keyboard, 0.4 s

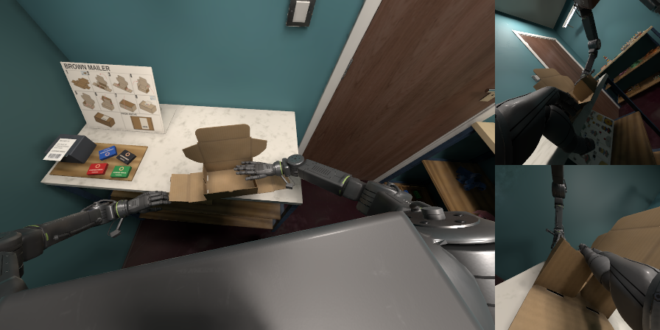R 15 652 308, -59 80 -12, -81 -58 8, 25, tips 46 88 62, 23 121 81, 3 129 85, -14 119 85, -34 103 71. L -339 660 198, 59 77 23, -72 64 -28, 51, tips 13 -6 104, 18 -71 105, 3 -68 105, -10 -72 102, -23 -74 92. Base. Camera 668, 0 86 51, 100 0 0

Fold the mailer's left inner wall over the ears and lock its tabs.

R> z3 ring 0 -2 2 L> d41 r55 w29 e4 z6 index 0 -1 0 middle 1 -3 0
